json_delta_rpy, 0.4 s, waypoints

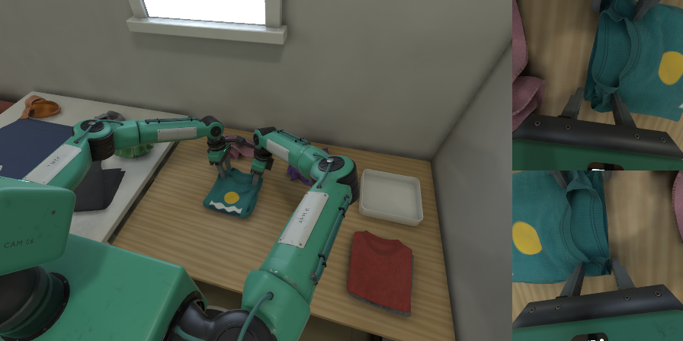R 682 -78 24, -14 17 -97, 99 0 -14, 48. L 687 57 25, -14 -17 -97, -99 0 14, 48. Base. Camera 59 -304 871, 60 22 -77, 28 -96 -5

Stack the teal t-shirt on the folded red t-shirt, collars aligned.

{"right": {"position": {"x": -1.1, "y": 1.3, "z": -7.1}}, "left": {"position": {"x": -1.5, "y": -1.8, "z": -7.2}}}
